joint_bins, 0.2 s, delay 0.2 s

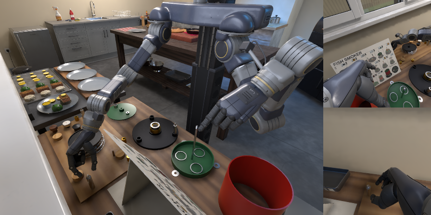R joints -5 55 -47 45 27 -43 61, 691 84 76, 9 54 -84, 99 -17 -1, 17, tips 15 25 124, 15 70 125, 6 43 74, -10 40 66, -21 39 59. L joints 74 50 -26 109 78 -115 7, 371 352 282, -5 -37 -93, -99 13 0, 72, tips 15 12 123, 15 -106 124, 6 -44 75, -10 -40 66, -21 -39 60. Torso joints 589. Base. Camera 741 526 582, -56 -61 -56, -74 67 0

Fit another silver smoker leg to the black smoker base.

120 129 129 115 128 137 129 30 128 128 128 128 126 128 128 128 128 128 128 128 129 128 129 128 128 128 128 128 128 128 191 128 128 128 128 128 128 128 128 128 128 128 128 128 128 128 128 128 128 128
